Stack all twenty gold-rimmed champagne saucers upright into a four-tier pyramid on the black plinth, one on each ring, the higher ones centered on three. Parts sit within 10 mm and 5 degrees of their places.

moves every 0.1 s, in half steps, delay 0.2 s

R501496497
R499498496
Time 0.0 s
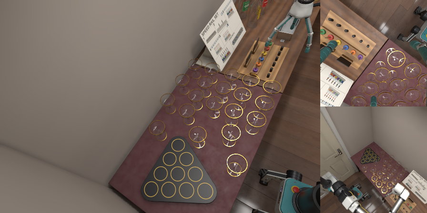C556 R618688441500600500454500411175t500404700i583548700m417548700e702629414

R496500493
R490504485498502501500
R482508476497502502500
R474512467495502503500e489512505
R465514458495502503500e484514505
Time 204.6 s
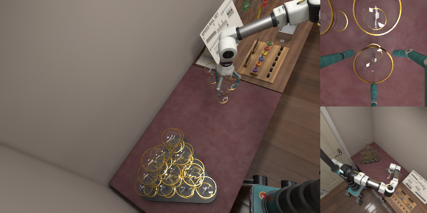C556 R543739421500600500545500411098t500444699i548528700m452528700e625631420

Rt500512500i490494500m509494500
Rt500512500i490494500m510494500
Rt500504500i495497500m505497500
Rt500509499i488493498m513492498
Rt500515497i480488496m521487496
R501492497t500516497i479488496m522487496
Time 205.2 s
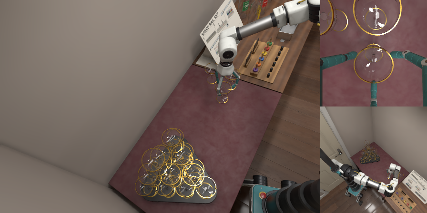C556 R542739421500600500545500411084t500452700i542524700m458525700e625631420

R501482497t500516498
R499464496
R500444493
R495424484
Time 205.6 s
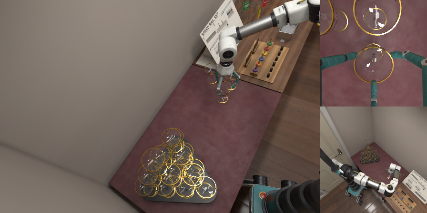C556 R542738421500600500545500411081t500454699i541524699m459524699e626631420

R487410470
R477404450
R467408431
R457416413
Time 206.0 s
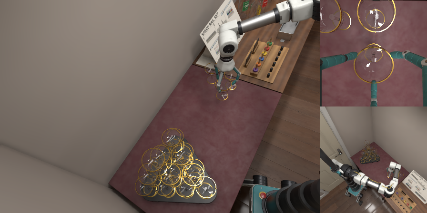C556 R541725418500600500545500411081t500454699i541524699m459524699e627629419

R451424400
R447430394e432496506
R445432390e422492506
R444432389e415492501
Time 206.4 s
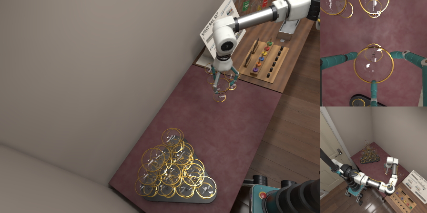C556 R533711403500600500545500411081t500454699i541524699m459524699e618629420

R446432389e407490497
R446432389
R446432389
R445432388
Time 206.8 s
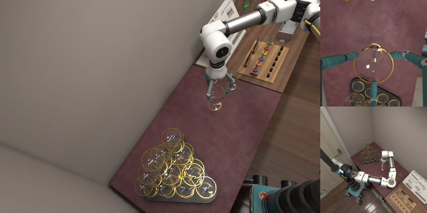C556 R523700384500600500545500411081t500454699i541524699m459524699e601627420

R445432388
R444432389m520486496e394476469
R446432389
R446434389
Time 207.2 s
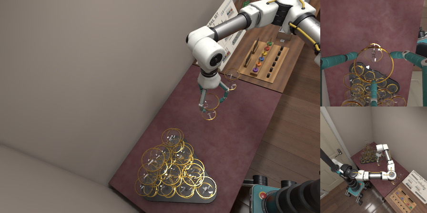C556 R514690367500600500545500411081t500454699i541524699m459524699e586625417

R446434389
R444438389e402464442
R444442386
R443454384
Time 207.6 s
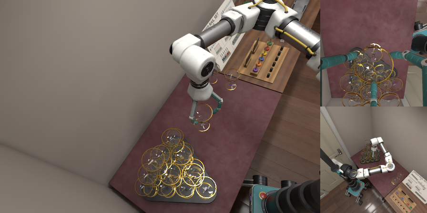C556 R503677346500600500545500411081t500453699i540524699m459524699e562619406

R444462382
R441476381
R442486383
R447492391
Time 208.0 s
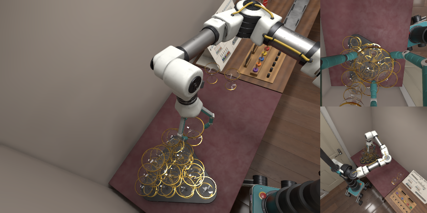C556 R493670326501600500545500411081t500453699i540524699m459524699e544613392

R455496405
R466496427
R476498449
R486498468
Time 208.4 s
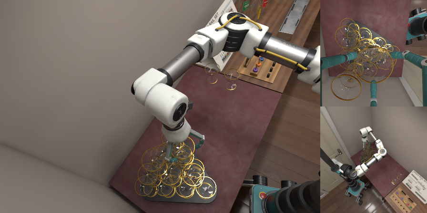C556 R483669308501600501545500411081t500453699i540524699m459524699e533612377

hold
hold
hold
hold
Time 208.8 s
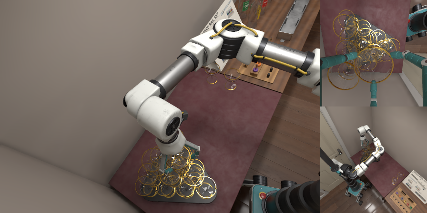C556 R480669303500600500545500411081t500453699i540524699m459524699e531612374

hold
R501508497
R499518498
R497528499
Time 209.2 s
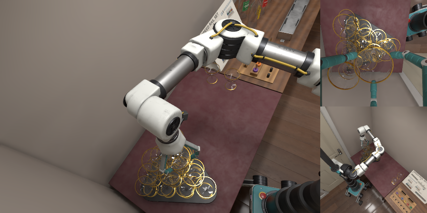C556 R480669303500600500545500411081t500453699i540524699m459524699e531612374

R497528499m521487496
R499524498
R501518497
R502510496
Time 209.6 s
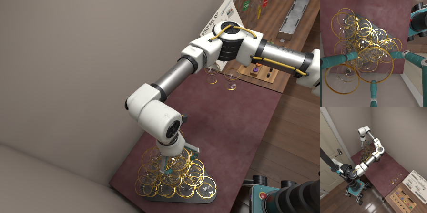C556 R480675303500600500545500411081t500453699i540524699m459524699e530615375

R502506496
hold
hold
hold
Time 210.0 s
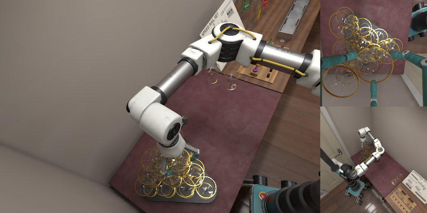C556 R480677303500600500545500411081t500453699i540524699m459524699e530616375

Rt500511499i485491498m516491498
Rt500504500i495497500m505497500
Rt500499500i500501500m499500500
Rt500499500i501501500m499500500
Rt500498500i501501500m499501500
Rt500498500i502501500m498501500
Rt500495500i504502500m496502500
Rt500496500m497501500
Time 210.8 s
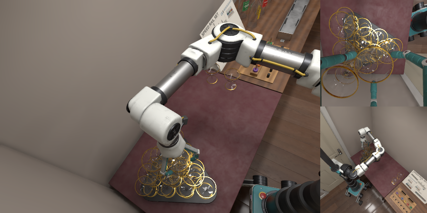C556 R480677303500600500545500411087t500450699i543525700m456526700e530616375

hold
Ri501500500
Rt500500501
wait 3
R502488499
R502476499
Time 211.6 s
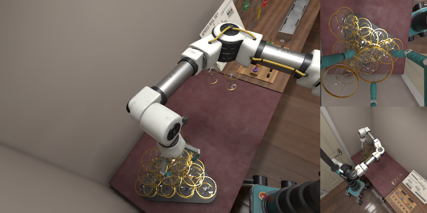C556 R480676303500600500545500411094t500447700i546527700m454527700e530616375

R503456501
R508442504
R515438519500502500500
R525444538500504500500
